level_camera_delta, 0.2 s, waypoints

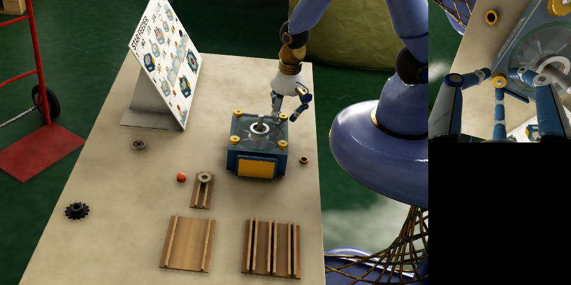R 226 886 1269, 0 100 0, -100 0 5, 35, tips 0 -25 146, 22 12 146, -22 13 146. Base. Camera 980, 3 61 79, 100 -4 0

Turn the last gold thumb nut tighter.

R500499501500500500501t500500500i501501501m500501500 B500500500
